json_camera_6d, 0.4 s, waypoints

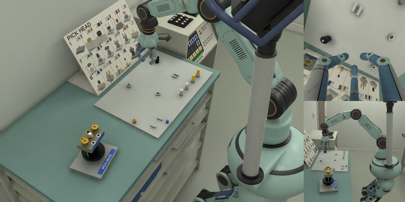R -15 -196 1531, 0 71 70, -51 60 -61, 33, tips 0 -25 146, 21 12 146, -21 12 146. Base. Camera 1041, 1 -71 -70
{"arm": {"position": [-0.015, -0.196, 1.531], "rotation": [0.860, 0.361, -0.362, -0.511, 0.603, -0.613], "gripper": 0.033, "thumb": [0.000, -0.025, 0.146], "index": [0.021, 0.012, 0.146], "middle": [-0.021, 0.012, 0.146]}, "base": [0.000, 0.000, 0.000]}

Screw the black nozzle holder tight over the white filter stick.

{"arm": {"position": [0.024, -0.245, 1.624], "rotation": [0.970, 0.174, -0.171, -0.244, 0.684, -0.687], "gripper": 0.033, "thumb": [0.000, -0.025, 0.146], "index": [0.021, 0.013, 0.146], "middle": [-0.021, 0.012, 0.146]}, "base": [0.000, 0.000, 0.000]}
